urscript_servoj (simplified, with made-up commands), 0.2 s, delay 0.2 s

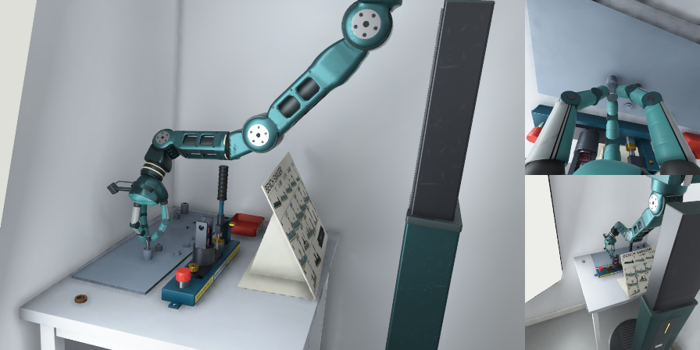R joints -4 34 50 40 -77 96, 566 100 76, 0 0 -100, -17 -99 0, 14, tips 0 -16 153, 13 8 154, -13 8 153. Torso joints 799. Base. Camera -79 1113 563, 31 -92 -25, -94 -34 8
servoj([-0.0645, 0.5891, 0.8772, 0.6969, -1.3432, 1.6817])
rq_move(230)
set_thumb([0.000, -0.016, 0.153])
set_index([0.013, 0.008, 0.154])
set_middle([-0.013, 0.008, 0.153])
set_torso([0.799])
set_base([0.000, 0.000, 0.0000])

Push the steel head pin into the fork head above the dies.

servoj([-0.0644, 0.5813, 0.9111, 0.6932, -1.3632, 1.6986])
rq_move(224)
set_thumb([0.000, 0.009, 0.137])
set_index([-0.019, -0.011, 0.127])
set_middle([0.018, -0.011, 0.127])
set_base([0.000, 0.000, -0.0001])
